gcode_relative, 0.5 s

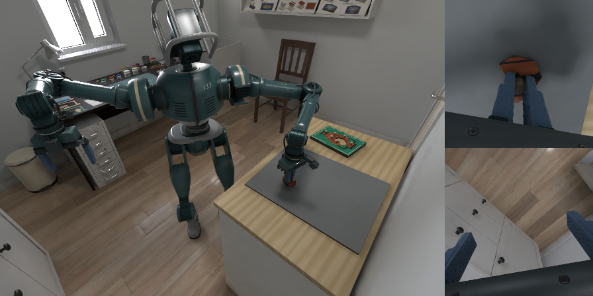R 347 -433 286, 0 0 -100, 0 100 0, 110. L 414 322 53, 0 0 -100, 28 -96 0, 11. Base. Camera 978 -73 732, -77 16 -61, 25 97 -5

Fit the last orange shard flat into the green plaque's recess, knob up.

T2 G91 G1 X-51.6 Y106.9 Z19.5 A0.3 B0.0 C43.3 S0.4
